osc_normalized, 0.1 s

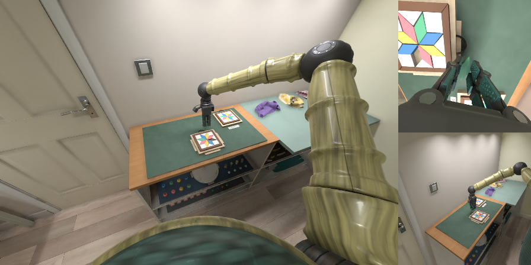R 822 -162 82, 0 -7 -100, 100 -3 0, 21. Base. Camera 133 -13 642, 73 -10 -68, -14 -99 0

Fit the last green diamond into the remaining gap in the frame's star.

[-0.178, -0.023, -0.002, -0.021, -0.001, -0.046, 0.70, 0.000, 0.000, 0.000]
